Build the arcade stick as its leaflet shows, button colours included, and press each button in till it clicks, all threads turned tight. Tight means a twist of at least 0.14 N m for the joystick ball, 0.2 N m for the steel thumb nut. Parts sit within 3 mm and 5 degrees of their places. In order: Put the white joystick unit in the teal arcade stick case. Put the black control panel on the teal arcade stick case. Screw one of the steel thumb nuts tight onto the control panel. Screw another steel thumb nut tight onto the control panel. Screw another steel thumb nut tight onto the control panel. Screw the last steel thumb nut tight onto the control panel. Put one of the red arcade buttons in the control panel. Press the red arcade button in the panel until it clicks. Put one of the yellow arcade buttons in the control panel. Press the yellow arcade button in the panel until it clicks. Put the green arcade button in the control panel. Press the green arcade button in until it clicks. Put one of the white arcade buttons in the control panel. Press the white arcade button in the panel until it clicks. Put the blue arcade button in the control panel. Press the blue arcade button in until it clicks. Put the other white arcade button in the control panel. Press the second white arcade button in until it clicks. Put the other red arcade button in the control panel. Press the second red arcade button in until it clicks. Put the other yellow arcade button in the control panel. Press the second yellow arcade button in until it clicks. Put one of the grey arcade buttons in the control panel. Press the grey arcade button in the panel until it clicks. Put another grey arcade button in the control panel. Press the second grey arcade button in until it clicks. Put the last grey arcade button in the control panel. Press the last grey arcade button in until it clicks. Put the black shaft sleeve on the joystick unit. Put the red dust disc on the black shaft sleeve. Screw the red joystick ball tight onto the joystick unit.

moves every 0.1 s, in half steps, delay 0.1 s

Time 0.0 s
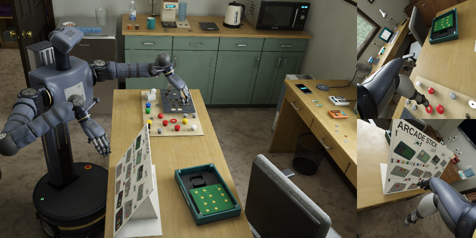C534 R421739543500600500583500444096t515488623i521606624m504606625r487607622l472604602e339717511 L505725632500600500417500556096t515512623i521394624m504394625r487393622l472396602e472721711

hold
R500496500 L500496500
R500488500e500488500 L500488500e500488500
R500478500e500476500 L500478500e500476500
R498468500e500468500 L498466500e500468500
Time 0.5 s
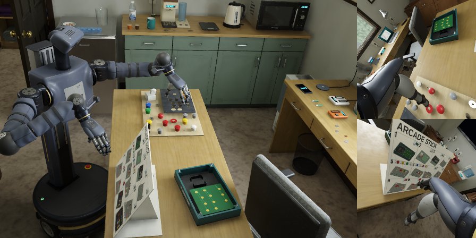C534 R421737543500600500583500444096t515488623i521606624m504606625r487607622l472604602e339716511 L505723632500600500417500556096t515512623i521394624m504394625r487393622l472396602e472720711

R498458500e502462500 L498458500e500462498
R500448500e502454500 L500448500e500454496
R500446500e502450500 L500448500e500452498
R500452500e500454500 L500452502e500454500
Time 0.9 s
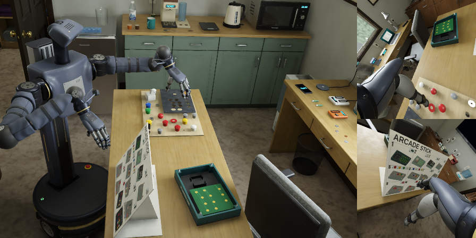C534 R421727543500600500583500444096t515488623i521606624m504606625r487607622l472604602e339708511 L505713632500600500417500556096t515512623i521394624m504394625r487393622l472396602e472712711

R500454500e500456500 L500454502e500454500
R500456500e500456500 L500456500e500454500
R500456500e500454500 L500456500e500456500
R500456500e500456500 L500456500e500456500
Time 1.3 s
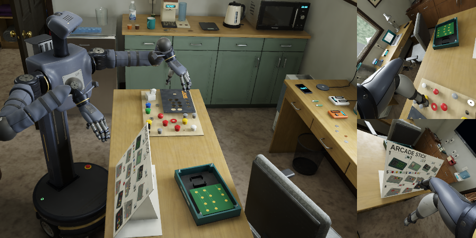C534 R421717543500600500583500444096t515488623i521606624m504606625r487607622l472604602e339698511 L505703632500600500417500556096t515512623i521394624m504394625r487393622l472396602e472702711

R500456500e500456500 L500456500e500456500
R500456502e500456500 L500456500e500456500
R500456500e500456500 L500456500e500456500
R500458500e500458500 L500456500e500456500
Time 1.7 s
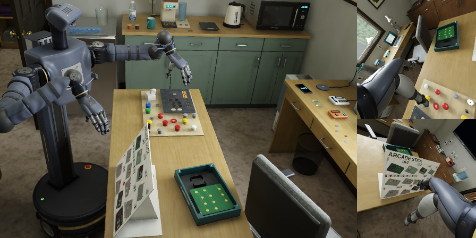C534 R421708543500600500583500444096t515488623i521606624m504606625r487607622l472604602e339689511 L505694632500600500417500556096t515512623i521394624m504394625r487393622l472396602e472692711

R500458500e500458500 L500458500e500458500
R500460500e498460500 L500460500e500458500
R500460500e498458500 L500460500e500458500
R498458500e500458500 L498458500e500460500
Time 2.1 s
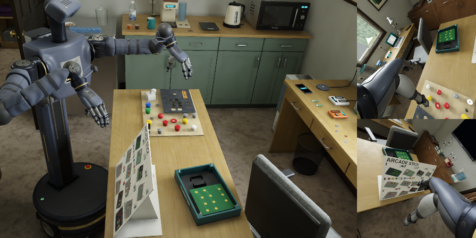C534 R421699543500600500583500444096t515488623i521606624m504606625r487607622l472604602e339680511 L505685632500600500417500556096t515512623i521394624m504394625r487393622l472396602e472683711

R498458500e500460500 L498460500e500460500
R500462500e500462500 L500462500e500462500
R500468500e500464500 L500466502e498464502
R500476500e496468500 L500474500e498468506
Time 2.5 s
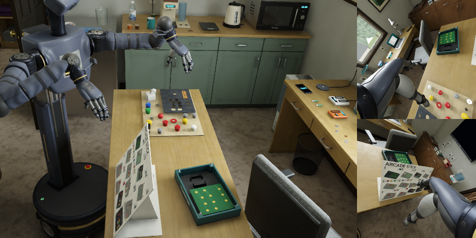C534 R421691543500600500583500444096t515488623i521606624m504606625r487607622l472604602e339671511 L505677632500600500417500556096t515512623i521394624m504394625r487393622l472396602e472675711

R500486500 L500488500
hold
hold
hold
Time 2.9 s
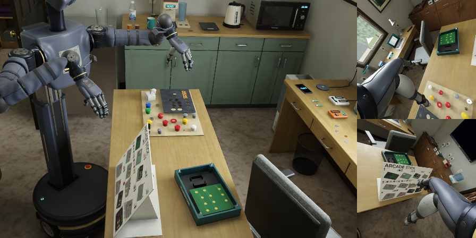C534 R421689543500600500583500444096t515488623i521606624m504606625r487607622l472604602e339667511 L505675632500600500417500556096t515512623i521394624m504394625r487393622l472396602e472671711

hold
R502500504 Lt500499500i500501500m500501500r500501500
R513502519500496500500 Lt500491501i500509501m500509500r500509500l500507504
R528506536500492500500 Lt500489501i500513501m500512500r500512500l500509505
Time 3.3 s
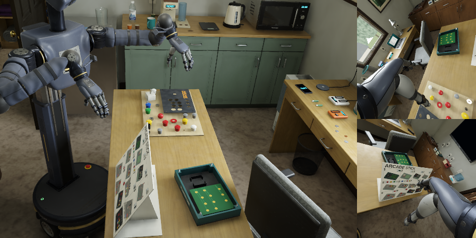C534 R421689543500600500583500444096t515488623i521606624m504606625r487607622l472604602e339667511 L505674632500600500417500556096t515511623i521395625m504394625r488394622l472396602e472671711

R545510553500486500500 Lt500485501i500514501m500512500r500512500l500509504
R556512566500484500500 Lt500487500i500512500m500512500r500512500l501510504
R562514574500482500500 Lt500487500i500512500m500512500r500512500l501508503
R561514576500482500500e579500525 Lt500487500i500511500m500512500r500512500l500514502
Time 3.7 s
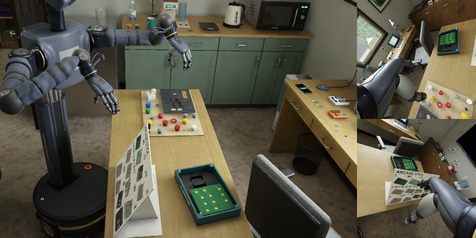C534 R431691555500600500588500453096t515488623i521606624m504606625r487607622l472604602e351668513 L505674632500600500417500556068t515495624i521413626m504410625r488410622l472408608e472671711

R558514572500482500500 Lt500489500i500510500m500512500r500512500l500513501
R552512565500484498500 Lt500495500i500502500m500501500r500506500l500506499
R541510551500486498500 Lt501482497i500508499m500504499r500505500l500503499
R528506536500490498500 Lt500501500i500501500m500501500
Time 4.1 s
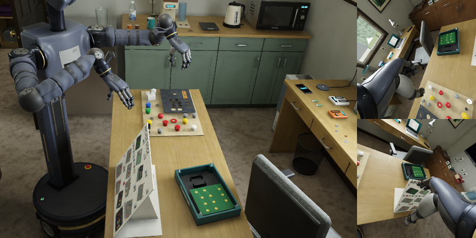C534 R444694570500600500594500465096t515488623i521606624m504606625r487607622l472604602e367668519 L505674632500600500417500556047t515483624i521422626m504420625r488422622l473421609e472670711

R515502517 Lt501488498i500510499m500507499
Lt499506501i500499500m500503500
Lm500502500
Lt499507501
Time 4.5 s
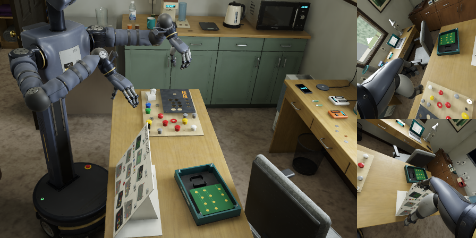C534 R447694573500600500595500468096t515488623i521606624m504606625r487607622l472604602e372669522 L505674632500600500417500556035t516476624i521428625m504425625r488424622l472422609e472670711

B500500499
B500500489
B500500472
R496500498 L498498496 B500500457
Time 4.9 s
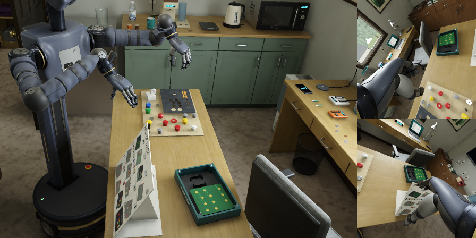C534 R445694571500600500594500466096t515488623i521606624m504606625r487607622l472604602e371669522 L505674629500600500418500557042t515482624i521425625m504425625r488424622l472422609e473670710

L496498492 B500500454
R496500494 B500500463
B500500481
R504498506 L503500510
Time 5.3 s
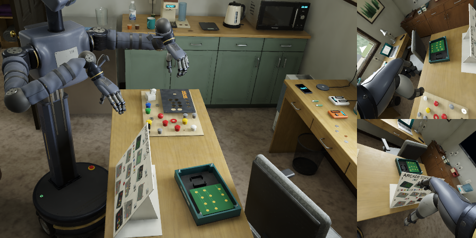C534 R434694559501600500589500455096t515488623i521606624m504606625r487607622l472604602e355669520 L501674609500600500425500567042t515482624i521425625m504425625r488424622l472422609e479670694

B500500500
B500500498
B500500495
B500500493
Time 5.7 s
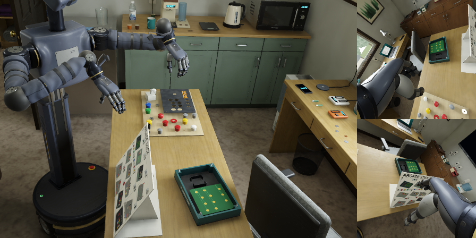C534 R435694560500600500589500454096t515488623i521606624m504606625r487607622l472604602e353669520 L502674610500600500426500567042t515482624i521425625m504425625r488424622l472422609e480670693

R498500498 L496498496 B500500491
B500500490
B500500489
B500500488
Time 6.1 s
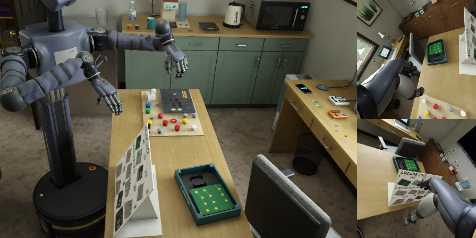C534 R432694557500600500588500452096t515488623i521606624m504606625r487607622l472604602e350669519 L500674605500600500428500569042t515482624i521425625m504425625r488424622l472422609e481670690

B500500487
B500500486
B500500485
B500500484
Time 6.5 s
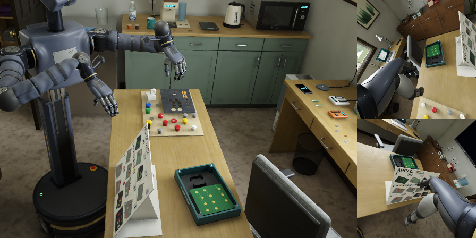C534 R428694554500600500586500449096t515488623i521606624m504606625r487607622l472604602e346669519 L498674599500600500430500572042t515482624i521425625m504425625r488424622l472422609e482670685

B500500483
B500500483
B500500482
B500500482
